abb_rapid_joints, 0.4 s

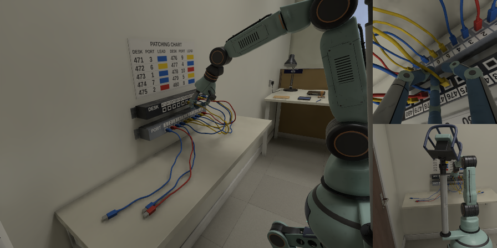R joints -2 -2 104 -5 34 -19, 532 8 198, 53 -2 -84, 78 41 48, 10, tips 0 -8 147, 20 11 146, -7 4 147. Torso joints 125. Base. Camera 42 728 413, 57 -75 -33, -80 -59 -6
MoveAbsJ [-2.0,-2.2,103.8,-4.8,34.3,-18.7], vmax, fine, tool0;
g_MoveTo 10.5;
Set_thumb [0.0,-8.5,146.6];
Set_index [20.0,10.9,146.2];
Set_middle [-7.2,4.4,146.9];
Set_torso [125.3];
Set_base [0.0,0.0,0.0];

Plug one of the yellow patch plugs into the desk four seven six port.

g_MoveTo 0.0;
Set_thumb [0.0,-8.2,146.4];
Set_index [2.6,1.3,140.4];
Set_middle [-7.0,3.1,145.9];
Set_base [0.1,0.0,0.0];
